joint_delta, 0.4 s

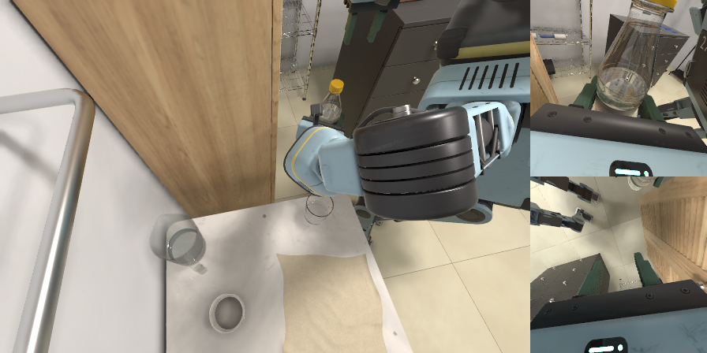R joints 155 1 -97 93 -52 84 136, 365 76 381, 0 -1 -100, 76 65 -1, 52. L joints -2 124 -15 131 -140 -47 25, 347 223 239, 16 -95 -26, -99 -17 1, 60. Torso joints 409. Camera 218 721 750, 29 -40 -87, -83 -55 -2

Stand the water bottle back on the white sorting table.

R500501500501500500500500 L709549252474577419509496
